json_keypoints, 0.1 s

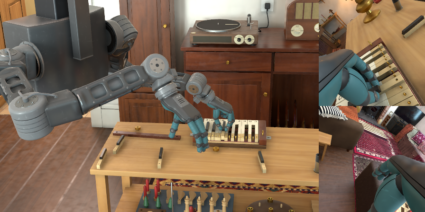R 587 -61 345, 0 0 -100, 100 0 0, 96, tips 15 -12 123, 21 106 124, 4 106 125, -13 107 122. L 290 568 59, 2 4 -100, -83 -56 -4, 7, tips 14 -35 124, 24 -56 126, 6 -57 126, -10 -42 56. Base. Camera 1409 -1121 1019, -60 69 -39, 76 64 -4
{"right": {"points": [587.3, -61.0, 465.0, 529.2, -61.0, 345.0, 645.2, -61.0, 345.0], "thumb": [14.9, -12.0, 123.1], "index": [21.1, 105.6, 124.2], "middle": [4.0, 106.3, 125.3], "ring": [-12.5, 106.7, 121.6]}, "left": {"points": [287.2, 562.4, 178.7, 278.7, 560.2, 58.3, 300.9, 575.0, 59.4], "thumb": [14.4, -35.1, 124.1], "index": [23.6, -56.1, 125.5], "middle": [6.5, -57.4, 125.5], "ring": [-10.2, -42.3, 56.3]}, "base": [0.0, 0.0, 0.000]}

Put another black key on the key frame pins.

{"left": {"points": [285.4, 564.7, 174.8, 280.8, 562.3, 54.5, 297.4, 573.5, 55.3], "thumb": [15.4, -43.1, 122.1], "index": [22.6, -51.2, 124.5], "middle": [5.6, -52.3, 122.9], "ring": [-10.2, -43.3, 56.3]}}
